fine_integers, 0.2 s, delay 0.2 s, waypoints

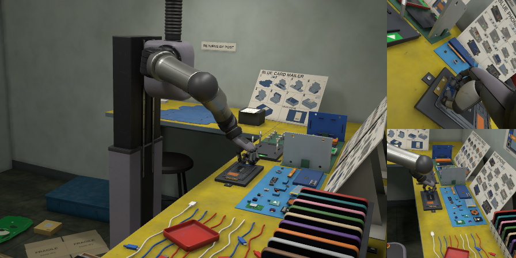R 382 -12 19, -1 8 -100, 100 -5 -1, 5, tips 15 27 91, 15 52 92, 5 37 60, -8 34 54. Base. Camera 831 -1435 515, -42 88 -24, 90 44 4
38240,-1205,1851,-22323,-21210,-755,463,1462,2719,9089,1494,5208,9196,511,3675,6032,-823,3380,5406,0,0,0

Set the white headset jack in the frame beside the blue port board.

38147,-1473,2851,-22626,-21510,-284,472,1462,2733,9090,1585,5143,9201,511,3675,6232,-822,3382,5530,-27,0,1
